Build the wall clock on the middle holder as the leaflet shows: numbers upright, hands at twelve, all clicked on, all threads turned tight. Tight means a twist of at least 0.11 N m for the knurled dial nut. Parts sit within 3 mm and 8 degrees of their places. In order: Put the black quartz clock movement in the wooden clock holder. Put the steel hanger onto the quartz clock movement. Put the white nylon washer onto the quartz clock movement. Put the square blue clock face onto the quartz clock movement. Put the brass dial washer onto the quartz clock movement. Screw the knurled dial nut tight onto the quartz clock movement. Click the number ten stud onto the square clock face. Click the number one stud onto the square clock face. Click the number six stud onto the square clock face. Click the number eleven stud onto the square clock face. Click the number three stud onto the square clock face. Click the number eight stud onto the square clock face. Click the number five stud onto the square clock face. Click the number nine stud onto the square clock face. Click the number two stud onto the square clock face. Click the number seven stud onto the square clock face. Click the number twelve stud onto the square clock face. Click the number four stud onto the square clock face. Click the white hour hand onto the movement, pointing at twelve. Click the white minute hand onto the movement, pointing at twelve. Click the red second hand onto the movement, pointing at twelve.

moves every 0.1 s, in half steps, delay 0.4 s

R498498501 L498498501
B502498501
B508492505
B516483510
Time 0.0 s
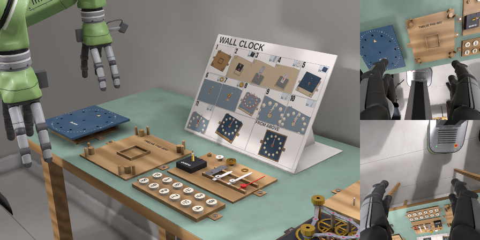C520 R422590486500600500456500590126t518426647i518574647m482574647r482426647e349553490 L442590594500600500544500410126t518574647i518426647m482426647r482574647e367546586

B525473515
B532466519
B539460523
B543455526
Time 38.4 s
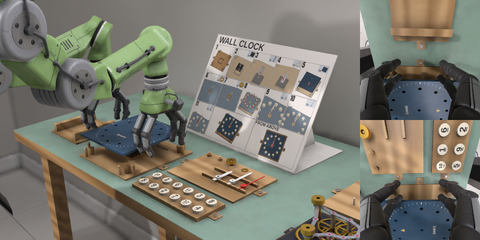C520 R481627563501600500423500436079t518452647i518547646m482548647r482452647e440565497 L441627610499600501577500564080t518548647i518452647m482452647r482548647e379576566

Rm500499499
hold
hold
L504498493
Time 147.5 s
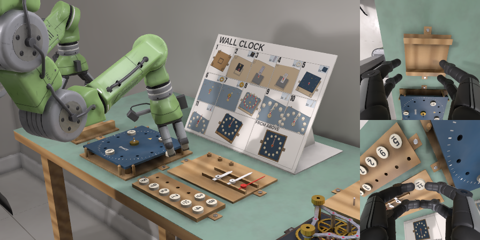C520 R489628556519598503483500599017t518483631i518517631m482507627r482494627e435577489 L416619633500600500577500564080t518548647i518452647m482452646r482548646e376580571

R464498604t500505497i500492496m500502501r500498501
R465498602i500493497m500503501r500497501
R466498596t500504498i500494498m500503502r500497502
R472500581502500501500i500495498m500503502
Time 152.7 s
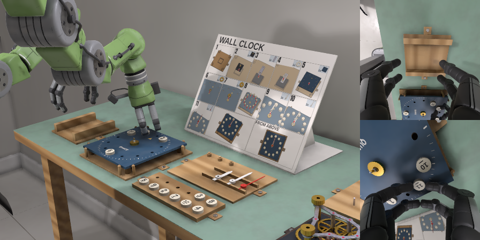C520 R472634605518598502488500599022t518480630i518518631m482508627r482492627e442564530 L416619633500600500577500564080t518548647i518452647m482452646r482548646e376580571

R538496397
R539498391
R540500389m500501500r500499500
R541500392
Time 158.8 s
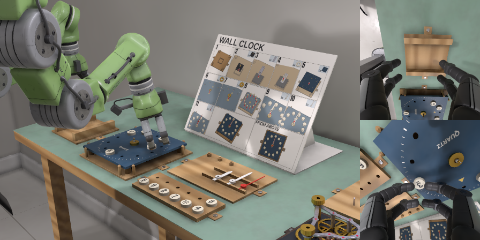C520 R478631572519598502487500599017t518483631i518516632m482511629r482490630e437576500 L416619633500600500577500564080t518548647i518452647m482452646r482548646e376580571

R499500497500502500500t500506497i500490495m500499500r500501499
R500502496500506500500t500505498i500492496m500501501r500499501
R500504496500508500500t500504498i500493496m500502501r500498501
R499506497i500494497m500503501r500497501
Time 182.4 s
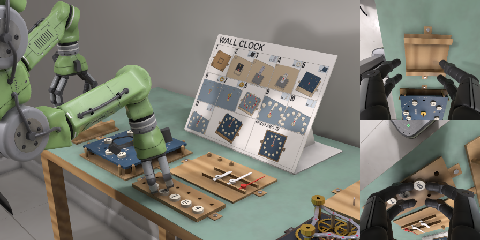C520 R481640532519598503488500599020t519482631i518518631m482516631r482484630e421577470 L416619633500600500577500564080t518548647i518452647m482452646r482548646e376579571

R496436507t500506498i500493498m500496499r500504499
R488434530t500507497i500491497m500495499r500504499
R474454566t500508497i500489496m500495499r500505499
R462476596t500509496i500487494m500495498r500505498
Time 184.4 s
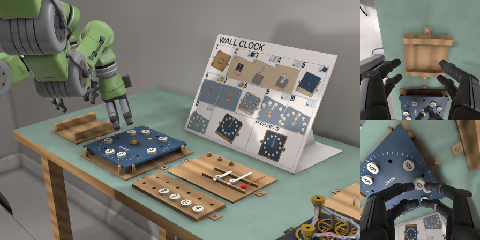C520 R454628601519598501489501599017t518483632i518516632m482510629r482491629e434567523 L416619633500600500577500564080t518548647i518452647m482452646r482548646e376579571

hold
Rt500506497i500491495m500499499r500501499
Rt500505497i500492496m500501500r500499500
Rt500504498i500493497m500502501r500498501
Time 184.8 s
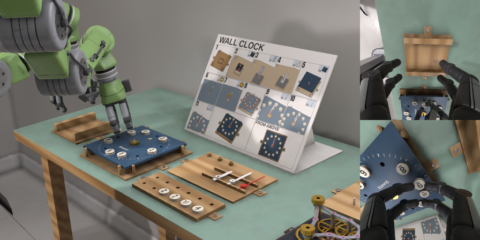C520 R454631602519598502488500599017t518483631i518516632m482510629r482491629e434567524 L416619633500600500577500564080t518548647i518452647m482452646r482548646e376579571

Ri500494497m500503501r500497501
Rt500503498
R500498496i500495497m500502501
Rm500502501r500498501
Ri500494497m500500501r500499500
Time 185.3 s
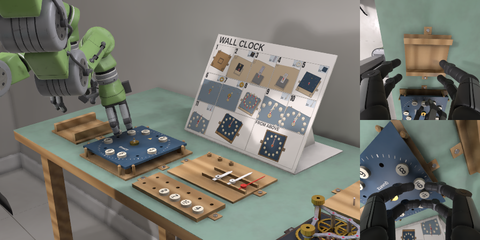C520 R453632602519598502488500599017t518483632i518516632m482508628r482492628e434567524 L416619633500600500577500564080t518548647i518452647m482452646r482548646e376579571

Rt500505497i500492496m500498499r500502499
Rt500507497i500490495m500495498r500505498
Rt500508496i500489494m500495497r500506497
R499500497500504500500t500507496r500504498
R499504497500506500500t500506497i499491496m500499500r500501500
R499506497t500505497i499492496m500501501r500498501
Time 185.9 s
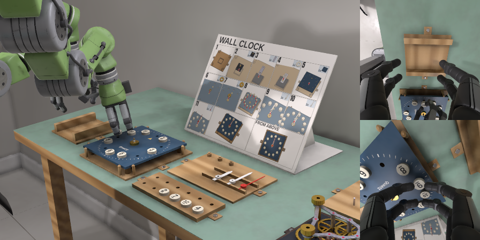C520 R454632602519598502488500599017t518483632i518516632m482510630r482489629e434567524 L416619633500600500577500564080t518548647i518452647m482452646r482548646e376579571

R499508497i499493496m500502501r500497501
R499506497t500504498i499494497m500503501r500497501
R499506497i499494497
Rt500503498i499495497m500502501r500498501
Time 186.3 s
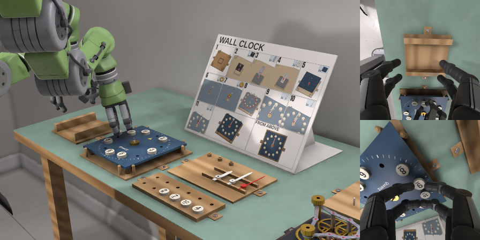C520 R454632602519598502491500600017t518483632i518516632m482507628r482493628e434567524 L416619633500600500577500564080t518548647i518452647m482452646r482548646e376579571

Ri499495498
Rt500504498i499494497r500501500
Rt500505497i499492496m500498499r500503499
R499500497t500509496i499486493m500493496r500508496
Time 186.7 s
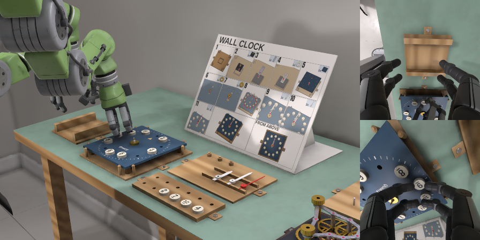C520 R453634602519598501491500600017t518483632i518516632m482509629r482490629e434567524 L416619633500600500577500564080t518548647i518452647m482452646r482548646e376579571

R500508496t501517489i499475483m500481487r500518487
R499518493t501525481i499465470m500473476r500526477
R499526490t500528477i499462464m500472473r500527474
R499534490t499529479i499462465m500472474r500527475
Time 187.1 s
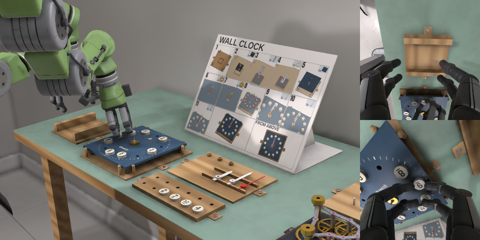C520 R453634602519598502491500600017t518483632i518516632m482510630r482491629e434567524 L416619633500600500577500564080t518548647i518452647m482452646r482548646e376579571

R497532489t498529480i500462466
Ri500461467
Ri500461467
hold
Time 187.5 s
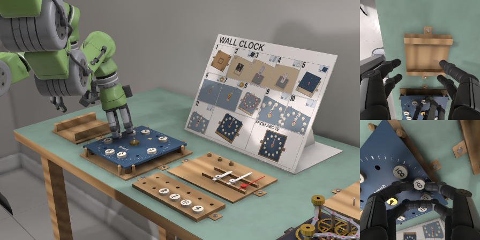C520 R454635602519598503491499600018t520482630i518516630m482506627r482495626e434567524 L416619632500600500577500564080t518548647i518452647m482452646r482548646e376579571

R499528490t499522486i500467477m500478482r500522482
R498520492t500508496i500486494m500491495r500509495
R499512495498502496500t500499500i500499500m500499500r500501500
R498504496t499498500i500501500m500501500r500499500
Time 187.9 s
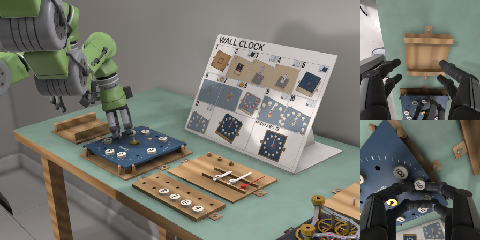C520 R454635602518598503491499600017t519483630i518517630m482505627r482494627e434567524 L416618632500600500577500564080t518548647i518452647m482452646r482548646e376579571

R498496496t500498500i500502501m500502500r500498500
R498494496t500498500i500503501m500502499r500498499
R499490497t500495500i500506500m500507500r500493500
R500476496501498498500t500495501i500506500m500512502r500488502
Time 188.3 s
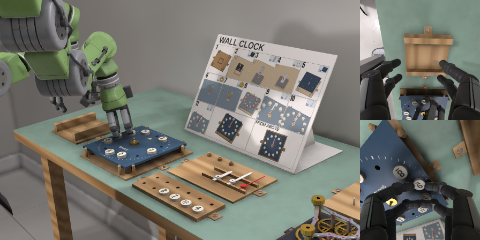C520 R454635602518598502491499600017t519483629i518516630m482506628r482494627e434567524 L416619632500600500577500564080t518548647i518452647m482452646r482548646e376579571

R502462492500492500500t499498501i500503500m500512503r500488503
R513466466500480500500m500509502r500491503
R524480438500470500500
R533494413500464500500m500503501
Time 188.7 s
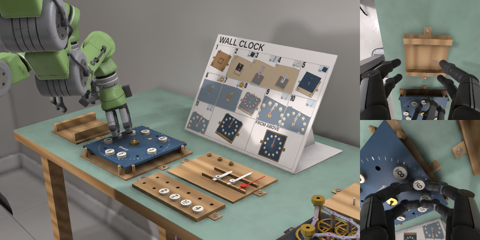C520 R453634602519598502491500600023t519480629i518519630m482509627r482491627e434568524 L416619633500600500577500564080t518548647i518452647m482452646r482548646e376579571

R536496408500462500500
R537500403498462499500r500499500
R536500405498462499500
R536502405498462499500
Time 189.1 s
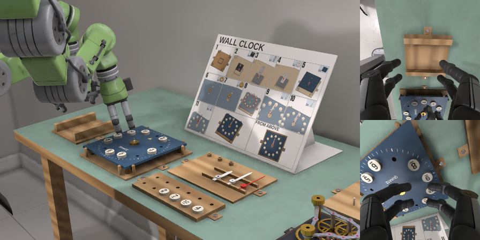C520 R456628596519598504479500598028t518477630i518522630m482520630r482479630e434570517 L416619633500600500577500564080t518548647i518452647m482452646r482548646e376579571

R536500408498462499500
R536502408498462499500
R536500408500462500500
R537500406500462500500
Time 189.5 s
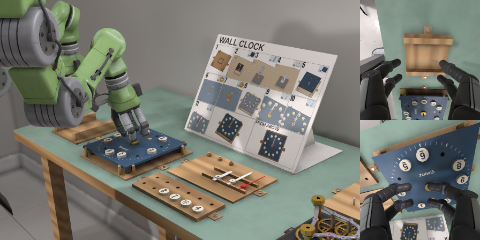C520 R463628577517598509453499588028t518478630i518522630m482522631r482478630e433576497 L416619633500600500577500564080t518548647i518452647m482452646r482548646e376579571

R537500406499462497500
R536502405499462497500
R536502405498462499500
R534508411498462499500
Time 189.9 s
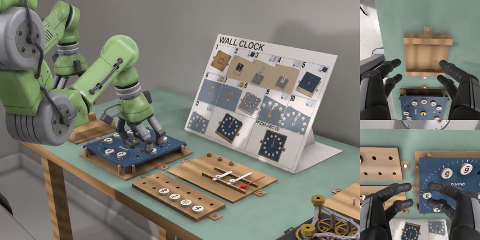C520 R471628559513598514431499573028t518478630i518522630m482522631r482478630e430577481 L416619633500600500577500564080t518548647i518452647m482452646r482548646e376579571

R529518425498462499500
R520532449498466499500
R510540474498472499500
R503540490498478499500
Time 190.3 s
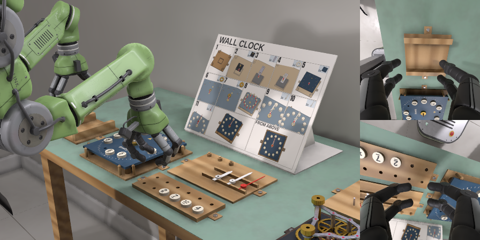C520 R479628538509598517413499548028t518478630i518522630m482522631r482478630e420575472 L416619633500600500577500564080t518548647i518452647m482452646r482548646e376579571

R500532496499486497500
R499524497501492498500
R498514499
R498510499500498500500
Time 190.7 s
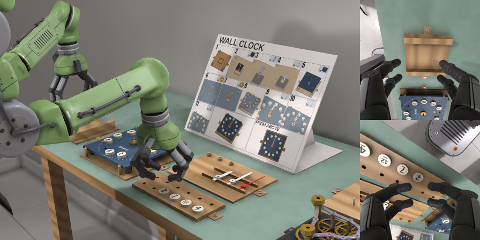C520 R483634529505598519404499529028t518478630i518522630m482522631r482478630e417575472 L416619633500600500577500564080t518548647i518452647m482452646r482548646e376579571

R498506499
hold
hold
hold
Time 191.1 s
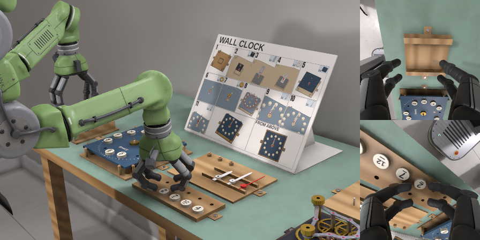C520 R483639529504598519402500522028t518478630i518522630m482522631r482478630e417576472 L416619633500600500577500564080t518548647i518452647m482452646r482548646e376579571

hold
hold
R498500499
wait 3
Rt500505500i500495500m500495500r500505500
hold
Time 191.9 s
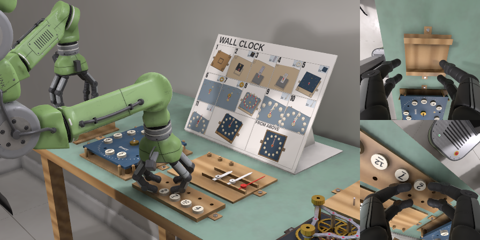C520 R483640529504598519402500522028t518478630i518522630m482522631r482478630e418576472 L416619633500600500577500564080t518548647i518452647m482452646r482548646e376579571

Rt500505500i500495500m500495500
Rt500503500i500495500m500495500r500505500
Rt500498500i500499500m500499500r500501500
R498500499t500501499i500495498m500495498r500504498
R498494499t500503498i500493497m500495497r500505498
R498482499
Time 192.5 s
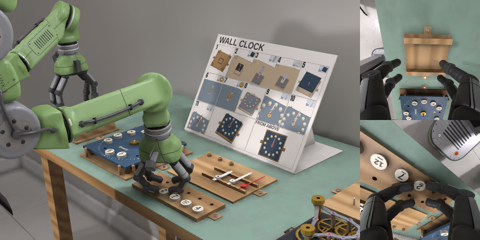C520 R483640529504598519402500522020t518482630i518518631m482518631r482482630e418576472 L416619633500600500577500564080t518548647i518452647m482452646r482548646e376579571

R499462506t500504499m500496499r500504499
R499442518t500505498i500493497m500497499r500503499
R498442545t500506498i500492497m500496499r500504499
R497464579t500507497i500490497m500496499r500504499
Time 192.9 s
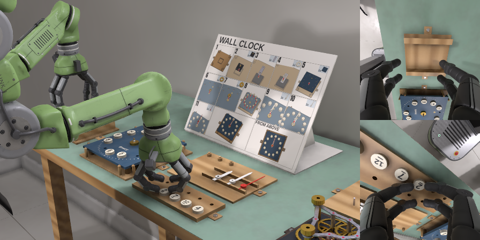C520 R483639529504598519402500522018t518482630i518516630m482512629r482487629e418576472 L416619633500600500577500564080t518548647i518452647m482452646r482548646e376579571

R495486605t500508496i500489495m500496498r500505498
R495494617t500509495i500487494m500495498r500505498
R494498619t500510495
R495498617i500486493m500495498r500505498
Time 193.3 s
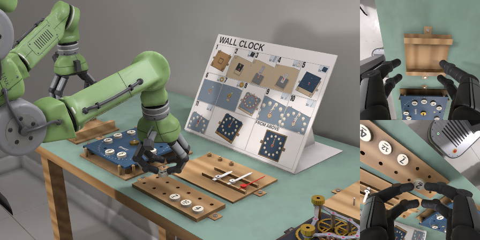C520 R482629535504598519402500522017t518482631i518516631m482508627r482491628e420575473 L416619632500600500577500564080t518548647i518452647m482452646r482548646e376579571

R493498613t501511494i500485492m500495498r500505497
R494498612i500484491m500494497
R495500594t500509495i500487493m500497499r500503498
R497502570t500507496i500490495m500499500r500501500
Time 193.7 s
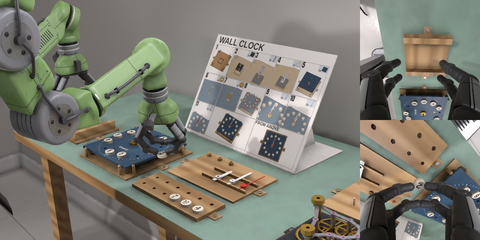C520 R482628559504598518402500522017t518483631i518516632m482506627r482494627e432576484 L416619633500600500577500564080t518548647i518452647m482452646r482548646e376579571

R498506540t500506497i500491496m500502501r500499501
R500512516t500505497i500493496m500503501r500498501
R500514500i500494497m500503501r500497501
R500510496t500504498m500502501
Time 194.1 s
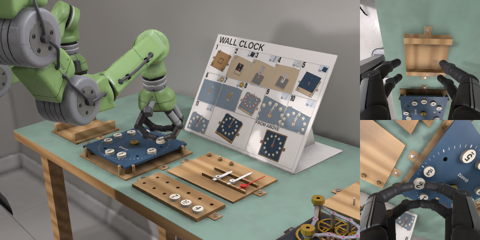C520 R480628580504598518402500522017t519483632i518516632m482506627r482494627e440574500 L416619633500600500577500564080t518548647i518452647m482452646r482548646e376579571

R499504497i500495498m500502501r500498501
Rt500503498m500502501r500498501
Rm500501501
Rt500504498i500494497r500501500
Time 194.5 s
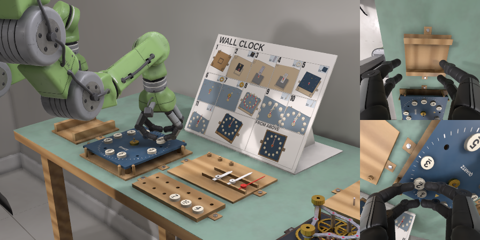C520 R480631584504598518402500522017t518483631i518516632m482509628r482491629e442573504 L416619633500600500577500564080t518548647i518452647m482452646r482548646e376579571

Rt500505498i500491496m500497499r500503499
R499500497t500507496i500489494m500495497r500505497
R499504497500504500500
R499506497t500506496i500491495m500498499r500501499
